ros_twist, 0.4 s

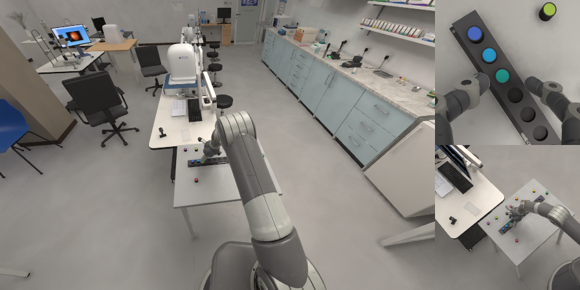R 711 301 69, 22 38 -90, 91 -41 5, 43, tips 0 -35 176, 30 119 162, 0 32 178, -30 119 162. Camera 20 164 898, 70 5 -72, 8 -100 0

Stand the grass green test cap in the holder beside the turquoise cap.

twist: {linear: {x: 0.048, y: -0.225, z: 0.039}, angular: {x: 0.02, y: 0.00, z: -0.13}}
gripper: {position: 0.044}
thumb: {thumb_x: 0.000, thumb_y: 0.000, thumb_z: 0.000}
index: {index_x: 0.000, index_y: 0.005, index_z: -0.008}
middle: {middle_x: 0.000, middle_y: 0.000, middle_z: 0.000}
ring: {ring_x: 0.000, ring_y: 0.005, ring_z: -0.008}
